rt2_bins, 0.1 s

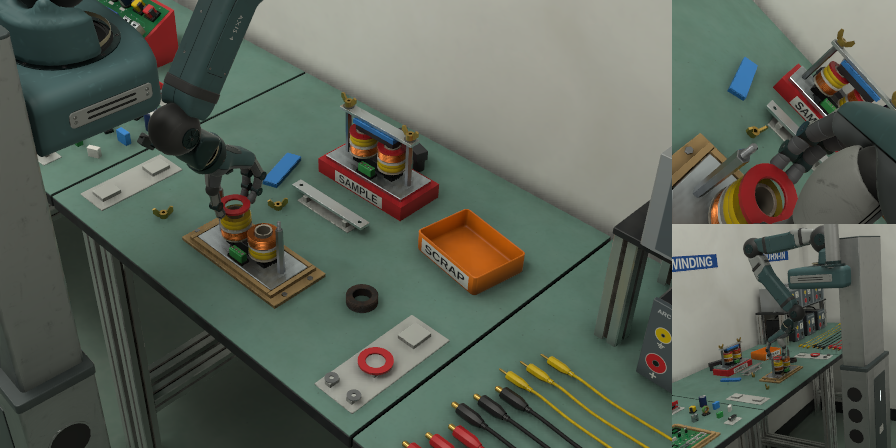R 323 51 101, 1 0 -100, 99 13 1, 46, tips 15 16 124, 24 77 125, 6 76 125. Base. Camera -419 -1095 1136, 50 60 -62, 76 -65 -1

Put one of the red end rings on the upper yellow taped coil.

0 128 128 126 129 128 126 173 128 126 129 128 129 128 128 130 129 128 128 128
